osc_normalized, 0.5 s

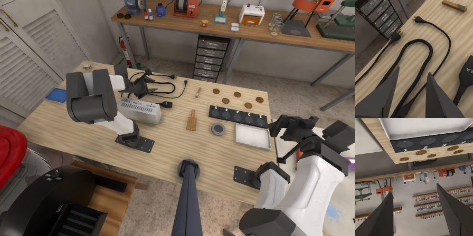R 279 -326 128, 87 19 -45, -22 97 -2, 75. L 378 306 97, 69 -37 -62, -70 -55 -45, 48. Camera -96 20 629, 49 15 -86, 30 -95 0

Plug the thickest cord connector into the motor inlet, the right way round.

[0.000, 0.000, 0.000, 0.000, 0.000, 0.000, -1.00, 0.080, -0.106, -0.119, 0.210, 0.460, -0.070, -0.28]
